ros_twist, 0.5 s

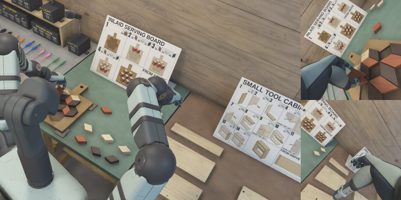R 504 -62 335, 0 0 -100, 100 0 0, 81, tips 13 -10 103, 18 89 104, 3 90 105, -11 90 102. L 431 473 68, 1 0 -100, -100 6 -1, 15, tips 13 -20 104, 13 -57 105, 5 -38 53, -9 -36 47. Base. Camera -114 -440 1145, 55 40 -73, 67 -73 10

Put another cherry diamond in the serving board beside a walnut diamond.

right_twist: {linear: {x: 0.000, y: 0.000, z: 0.000}, angular: {x: 0.00, y: 0.00, z: 0.00}}
right_gripper: {position: 0.081}
right_thumb: {thumb_x: 0.000, thumb_y: 0.000, thumb_z: 0.000}
right_index: {index_x: 0.000, index_y: 0.000, index_z: 0.000}
right_middle: {middle_x: 0.000, middle_y: 0.000, middle_z: 0.000}
right_ring: {ring_x: 0.000, ring_y: 0.000, ring_z: 0.000}
left_twist: {linear: {x: -0.106, y: 0.054, z: -0.015}, angular: {x: 0.00, y: 0.00, z: -0.49}}
left_gripper: {position: 0.000}
left_thumb: {thumb_x: 0.000, thumb_y: 0.000, thumb_z: 0.000}
left_index: {index_x: -0.001, index_y: 0.000, index_z: 0.000}
left_middle: {middle_x: 0.000, middle_y: 0.000, middle_z: 0.000}
left_ring: {ring_x: 0.000, ring_y: 0.000, ring_z: 0.000}
cmd_vel: {linear: {x: 0.000, y: 0.000}, angular: {z: 0.000}}
